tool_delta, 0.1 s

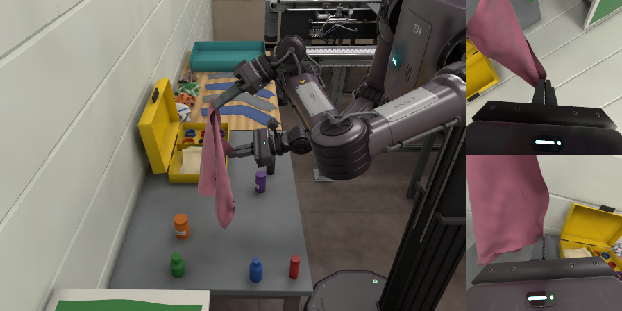R -14 656 919, -96 26 8, -1 -31 95, 2. L -43 429 812, -82 55 -15, -22 -55 -81, 2. Base. Camera 905, -1 59 81, 100 2 0

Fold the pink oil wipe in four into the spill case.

R498508490505497490499 L515503495503500508498 B500500500
